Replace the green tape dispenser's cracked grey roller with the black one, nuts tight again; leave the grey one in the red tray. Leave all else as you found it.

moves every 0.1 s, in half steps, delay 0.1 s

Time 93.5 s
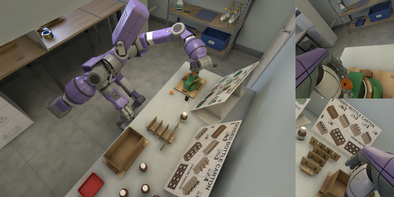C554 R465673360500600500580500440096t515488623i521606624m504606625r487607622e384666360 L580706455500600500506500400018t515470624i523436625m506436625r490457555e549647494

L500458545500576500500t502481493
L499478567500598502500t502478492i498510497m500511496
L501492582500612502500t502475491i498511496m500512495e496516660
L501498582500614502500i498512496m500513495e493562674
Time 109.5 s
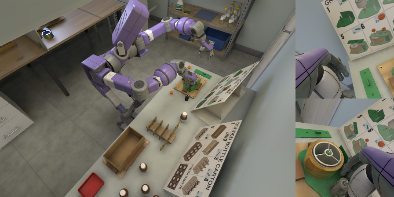C554 R568716439500600500600500499034t515522624i524571626m507572625r490540566e486670389 L602697487500600500411500546036t515479624i524427625m507427625r490460566e537670556

Rt500503500i500497500m500497500
Rt500506499i500497499m500498499r500500499
Rt501512497i499495498m500495498r500500497
Rt501517496i499491498m499492498
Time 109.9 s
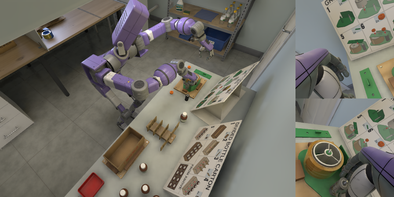C554 R568716439500600500600500499021t515529623i523565625m507566624r490541565e486670389 L602697487500600500411500546036t515479624i524427625m507427625r490460566e537670556

Rr500500497
Rt501513496m500494498r500500497
R500498500t501514496i499493498m500493498
R500488500r500500497
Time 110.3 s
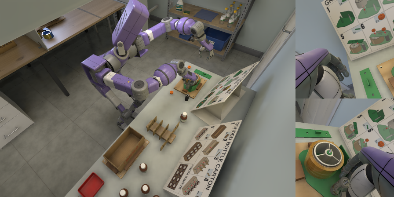C554 R568716438500600500600500499017t515532623i523563625m506565625r490541561e486670389 L602697487500600500411500546036t515479624i524427625m507427625r490460566e537670556

R500474500
R500448500r500501497
R500422500
R496402497500504500500e496444509
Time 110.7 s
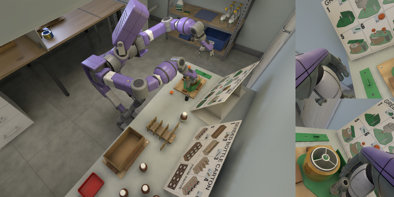C554 R568706438500600500600500499017t515532624i523563625m506564625r490541558e486665390 L602697487500600500411500546036t515479624i524427625m507427625r490460566e537670556

R490396490500510500500r500501498e492438509
R469408468500516500500e475444483
R446434443500522500500
R429458425500524500500
